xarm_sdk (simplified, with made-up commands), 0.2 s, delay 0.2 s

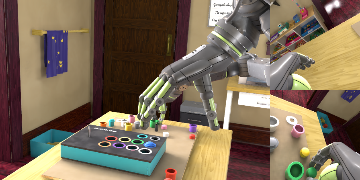R 447 -535 26, 0 1 -100, 64 -77 -1, 19, tips 15 28 125, 24 63 126, 6 63 125, -10 40 66, -21 39 59. L 423 266 293, 0 0 -100, -100 0 0, 96, tips 15 12 123, 21 -106 124, 4 -106 125, -13 -107 122, -28 -104 102. Base. Camera 469 773 461, 6 -97 -23, -100 -8 5
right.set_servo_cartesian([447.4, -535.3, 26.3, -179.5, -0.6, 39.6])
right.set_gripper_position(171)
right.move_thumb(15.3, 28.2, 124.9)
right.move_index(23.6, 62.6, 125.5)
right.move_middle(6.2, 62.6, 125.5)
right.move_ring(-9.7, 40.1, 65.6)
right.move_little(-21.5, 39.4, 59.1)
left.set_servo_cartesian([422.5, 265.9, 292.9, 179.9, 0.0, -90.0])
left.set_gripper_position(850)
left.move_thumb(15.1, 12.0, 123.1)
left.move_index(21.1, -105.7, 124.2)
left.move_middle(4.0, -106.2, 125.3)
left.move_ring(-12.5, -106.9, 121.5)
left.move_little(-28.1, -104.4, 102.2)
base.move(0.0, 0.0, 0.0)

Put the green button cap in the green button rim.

right.set_servo_cartesian([452.5, -523.5, 68.1, -179.7, -0.7, 44.8])
right.set_gripper_position(16)
right.move_thumb(16.2, 40.5, 121.9)
right.move_index(23.2, 59.3, 124.2)
right.move_middle(6.2, 55.9, 124.2)
right.move_ring(-9.7, 40.1, 63.1)
right.move_little(-20.4, 39.4, 56.1)
left.set_servo_cartesian([422.9, 265.6, 292.9, 179.9, -0.1, -90.0])
